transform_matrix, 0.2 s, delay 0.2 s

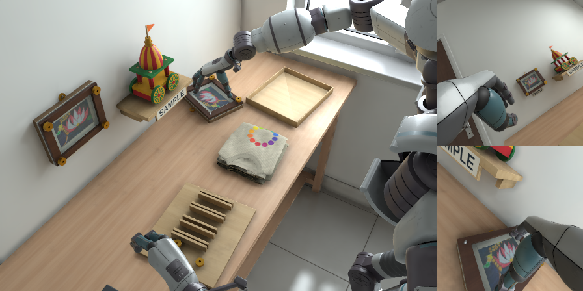R 872 -328 57, 2 1 -100, 96 27 2, 119, tips 21 -14 152, 34 128 154, 9 130 155. L 534 472 247, 75 -15 -64, -63 13 -77, 24, tips 21 -35 153, 30 -80 155, 6 -80 155. Base. Camera 115 820 1112, 38 -60 -71, -85 -53 -1
right matrix: -0.269 0.963 0.017 0.872 0.963 0.269 0.009 -0.328 0.004 0.019 -1.000 0.057; gripper: 0.119; thumb: 0.021 -0.014 0.152; index: 0.034 0.128 0.154; middle: 0.009 0.130 0.155
left matrix: -0.202 -0.628 0.752 0.534 -0.979 0.130 -0.154 0.472 -0.001 -0.767 -0.641 0.247; gripper: 0.024; thumb: 0.021 -0.035 0.153; index: 0.030 -0.080 0.155; middle: 0.006 -0.080 0.155
base: 0.000 0.000 0.000

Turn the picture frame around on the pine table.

right matrix: -0.426 0.905 0.014 0.860 0.905 0.426 0.010 -0.318 0.003 0.017 -1.000 0.041; index: 0.034 0.130 0.154
left matrix: -0.202 -0.628 0.752 0.534 -0.979 0.130 -0.155 0.472 -0.001 -0.767 -0.641 0.247
